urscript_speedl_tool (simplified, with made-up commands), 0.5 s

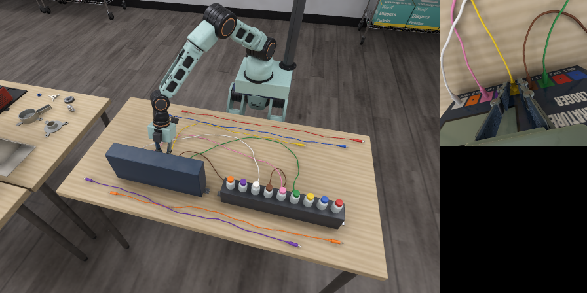R -265 875 680, -8 96 -28, 96 1 -27, 22. Base. Camera 936, -2 75 66, 100 3 0

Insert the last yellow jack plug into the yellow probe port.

speedl(in_tool([0.023, 0.045, -0.076, -0.05, 0.00, -0.18]), a=5)
rq_move(215)
set_base([0.000, 0.000, 0.000])
